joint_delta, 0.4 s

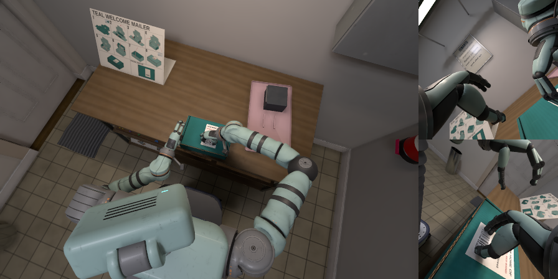R joints 78 42 -88 98 108 -41 -11, 420 -1 887, -8 1 -100, 9 100 0, 36, tips 12 15 104, 17 63 105, 4 62 104. L joints 1 26 -42 136 -36 -65 80, 408 122 982, 80 -5 -60, -60 0 -80, 60, tips 12 -3 105, 18 -75 106, 3 -75 105. Torso joints 282. Base. Camera 134 -80 1797, 31 8 -95, 30 -95 1

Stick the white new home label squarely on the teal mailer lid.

R527516494519519493512501t500501500i500500500m500501502 L499501500501499500500501t500500500i500500500m500500500 B500500500
